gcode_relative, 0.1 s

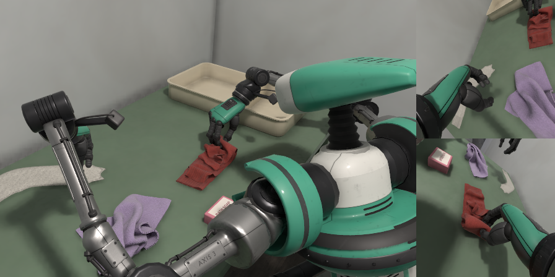R 509 76 39, -1 8 -100, -4 100 8, 5, tips 16 39 122, 23 59 124, 5 58 124, -10 43 56, -22 42 51. L 403 504 149, 1 -1 -100, -91 41 -1, 34, tips 15 -23 124, 23 -72 126, 6 -71 125, -10 -40 66, -21 -39 60. Base. Camera -281 637 644, 72 -46 -52, -51 -86 6

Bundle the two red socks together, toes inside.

T1 G91 G1 X-6.3 Y11.1 Z11.4 A-2.5 B-0.4 C2.3 S0.0
T2 G91 G1 X0.0 Y0.0 Z0.0 A0.0 B0.0 C0.0 S33.5
